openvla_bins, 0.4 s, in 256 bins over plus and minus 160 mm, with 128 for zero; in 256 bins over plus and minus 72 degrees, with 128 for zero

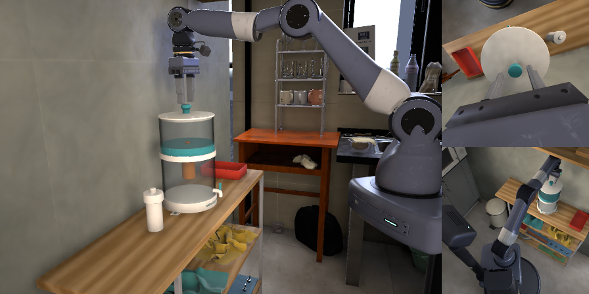R -106 -147 1015, 2 97 22, -37 22 -90, 50. Camera 424, -2 -97 -23

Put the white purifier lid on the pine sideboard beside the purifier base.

129 146 133 128 128 128 116
